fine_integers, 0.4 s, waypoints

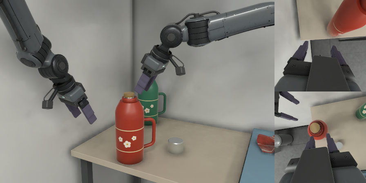R 142 28 273, 18 46 -87, 93 -37 0, 42. L 96 227 179, 38 -29 -88, -60 -80 0, 80. Base. Camera -706 -38 475, 96 10 -24, 10 -100 0
14239,2815,27265,-23053,-15711,-6066,4180,9561,22732,17940,27499,-9254,6992,8026,0,0,0

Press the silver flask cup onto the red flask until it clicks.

17991,-8798,16080,-26184,-11102,-7302,8845,9567,22750,17909,27507,-9255,6994,8026,2,-7,-1
